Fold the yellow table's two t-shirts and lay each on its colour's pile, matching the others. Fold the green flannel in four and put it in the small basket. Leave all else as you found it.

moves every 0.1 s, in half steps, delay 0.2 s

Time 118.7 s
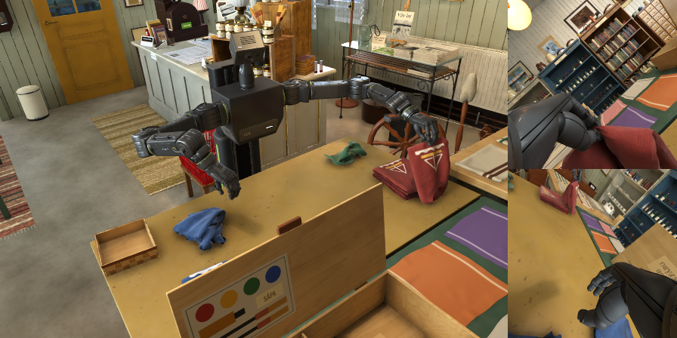C531 R462674510499600500595501468031t513517604i518561605m503562605r490561602l477563592e387651564 L640669562526582449462557573000t512468604i519457606m503459607r489461603l477460592e602654674

L485522534
L485522532498502500500
L485520532498500498500
L487518530498500498500
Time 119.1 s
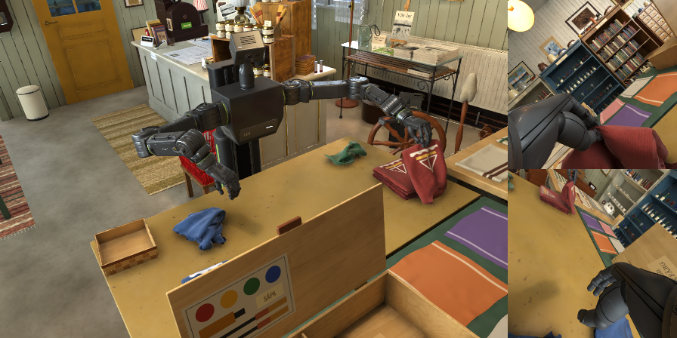C531 R462674510499600500595501468031t513517604i518561605m503562605r490561602l477563592e388651564 L637674568527581448463558572000t512468604i519457606m503459607r489461603l477460592e602657681

L487518528498500500500
L487516528498500500500
L487514526498500500500
L489512526
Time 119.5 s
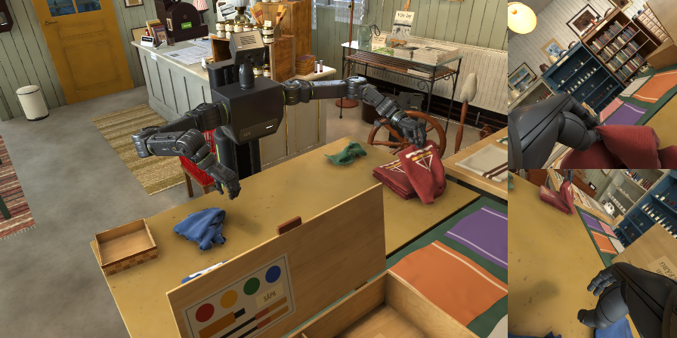C531 R462674510499600500595501468031t513517604i518561605m503562605r490561602l477563592e388651564 L635677573527581447463559572000t512468604i519457606m503459607r489461603l477460592e602658687

L489512524498502500500
L491508518
hold
hold
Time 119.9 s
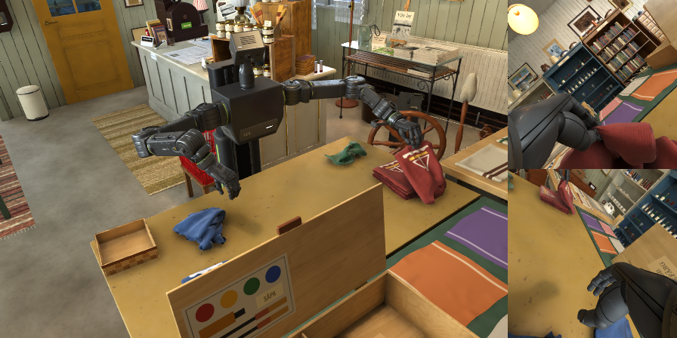C531 R462674510499600500595501468031t513517604i518561605m503562605r490561602l477563592e388651564 L633680577527580446463560571000t512468604i519457606m503459607r489461603l477460592e601659692

hold
hold
L496502508
L493506516
L489510522
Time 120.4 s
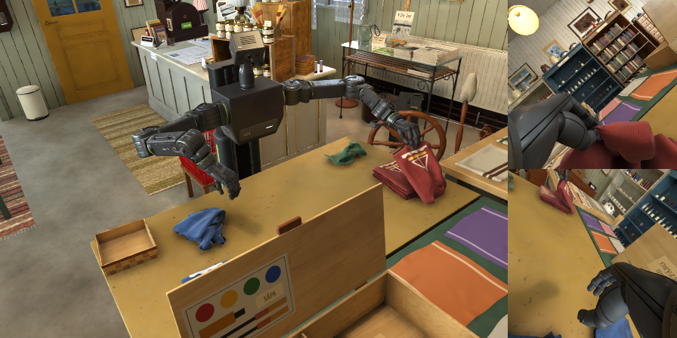C531 R462674510499600500595501468031t513517604i518561605m503562605r490561602l477563592e388651564 L633681578527580446464560571000t512468604i519457606m503459607r489461603l477460592e601660693

L489510524
L489512524
L489514524
L487516526
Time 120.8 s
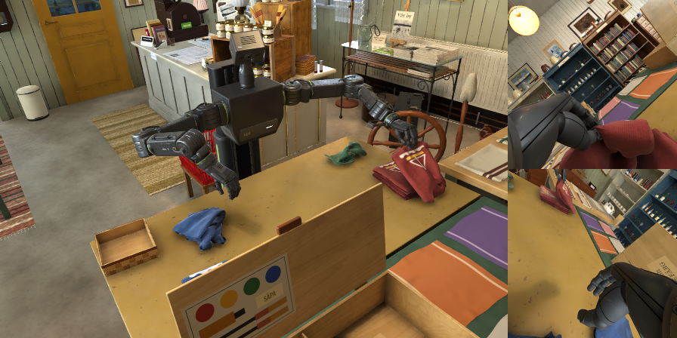C531 R462674510499600500595501468031t513517604i518561605m503562605r490561602l477563592e388651564 L631683582527580446464560571000t512468604i519457606m503459607r489461603l477460592e600660696

L487518528
L485518530
L487520530
L485522530
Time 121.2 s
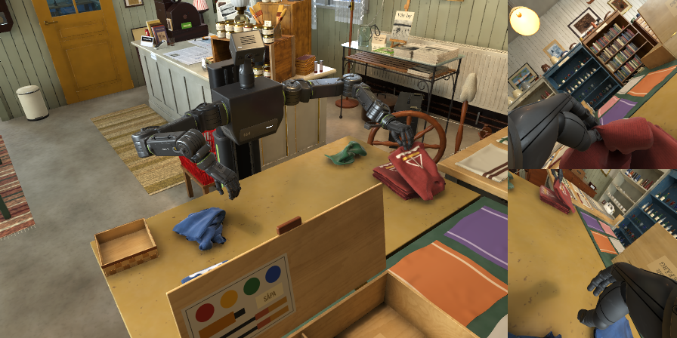C531 R462674510499600500595501468031t513517604i518561605m503562605r490561602l477563592e388651564 L629686586527580446464560571000t512468604i519457606m503459607r489461603l477460592e599660700

L487524530
L485524530
L487524530
L485526528
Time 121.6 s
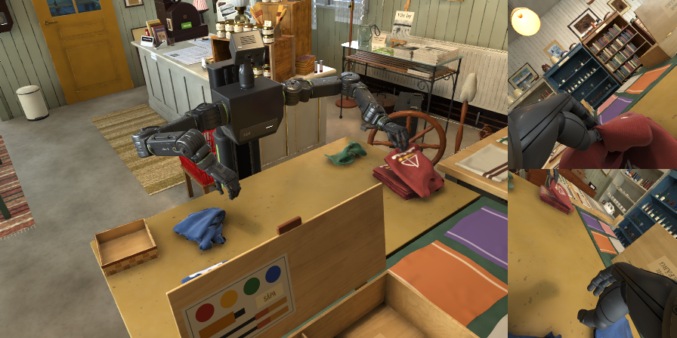C531 R462674510499600500595501468031t513517604i518561605m503562605r490561602l477563592e388651564 L627690591527580446464560571000t512468604i519457606m503459607r489461603l477460592e598659705

L487526528
L487526526
L489524524
L489524522
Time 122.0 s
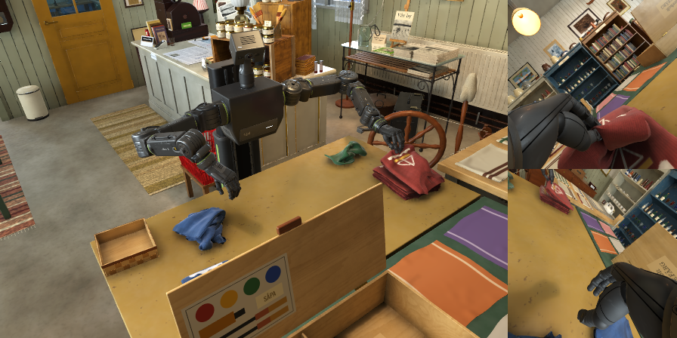C531 R462674510499600500595501468031t513517604i518561605m503562605r490561602l477563592e388651564 L625695596527580446464560571000t512468604i519457606m503459607r489461603l477460592e596659709

L489522520
L491522520
L493520520
L493520518
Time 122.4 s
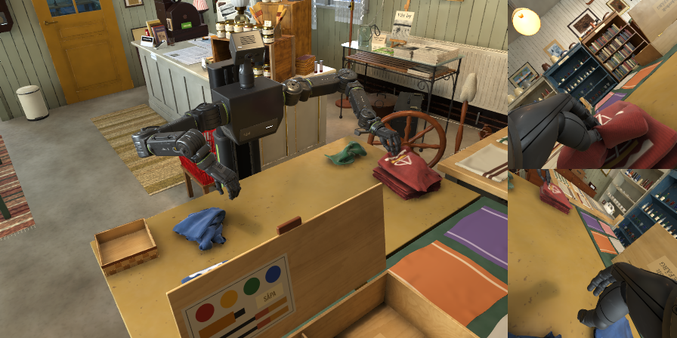C531 R462674510499600500595501468031t513517604i518561605m503562605r490561602l477563592e388651564 L623699599527580446464560571000t512468604i519457606m503459607r489461603l477460592e595658711

L494518514
L494512510
L496506506
hold
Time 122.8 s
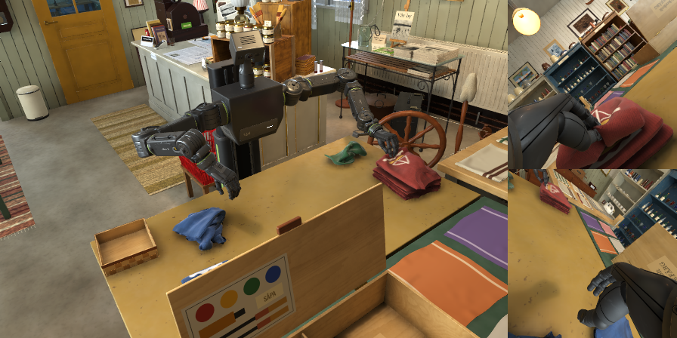C531 R462674510499600500595501468031t513517604i518561605m503562605r490561602l477563592e388651564 L622703602527580446464560571000t512468604i519457606m503459607r489461603l477460592e594658713

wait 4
L502500502
hold
hold
hold
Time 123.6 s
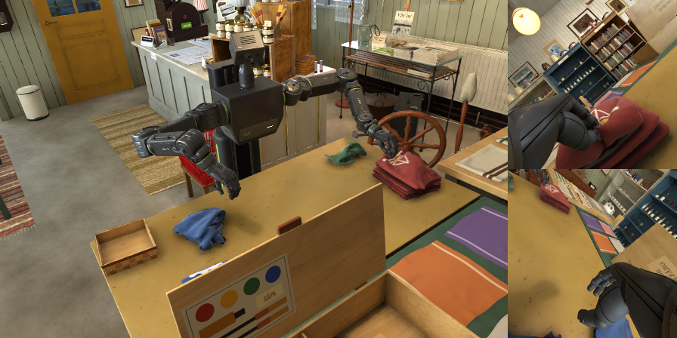C531 R462674510499600500595501468031t513517604i518561605m503562605r490561602l477563592e388651564 L622703602527580446464560571000t512468604i519457606m503459607r489461603l477460592e594658713

L496500504
L494502508
L490506514
L487506516
L487508518
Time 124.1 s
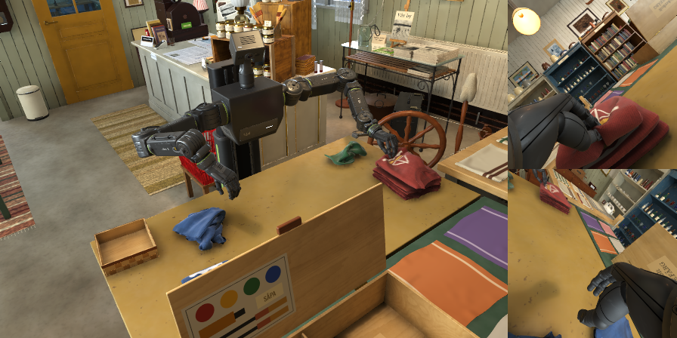C531 R462674510499600500595501468031t513517604i518561605m503562605r490561602l477563592e388651564 L622703603527580446464560571000t512468604i519457606m503459607r489461603l477460592e594657713

L487508516
L489508516
L490506514
hold
